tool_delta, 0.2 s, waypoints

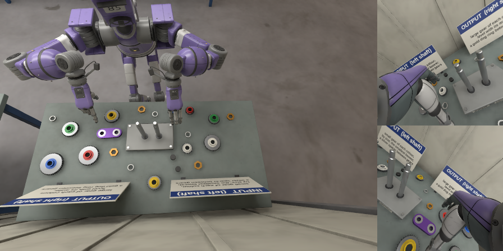R -376 753 353, 0 100 0, 16 0 -99, 72, tips 15 -12 123, 15 106 124, 6 43 74, -10 40 66. L -31 739 348, 0 100 0, -16 0 99, 96, tips 15 12 123, 21 -106 124, 4 -106 125, -13 -107 122. Base. Camera 944, 6 93 35, 100 -6 0

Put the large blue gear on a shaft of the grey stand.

R500500500500500500499t500500500i500500500m500500500r500500500 L500500500 B519472517
